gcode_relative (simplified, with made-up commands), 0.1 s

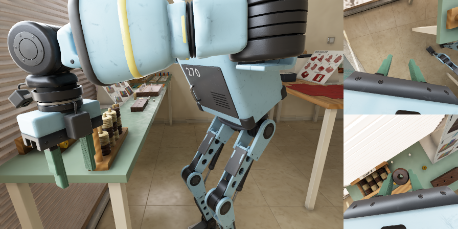R 508 -386 1060, 25 -33 -91, -77 -64 2, 41. L 602 301 911, 1 0 -100, -84 -54 -1, 46. Base. Camera 580 646 1109, -43 -85 -32, -88 47 -5

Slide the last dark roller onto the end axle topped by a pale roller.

T1 G91 G1 X2.1 Y28.6 Z-2.6 A-0.1 B-0.2 C7.7 S28.6
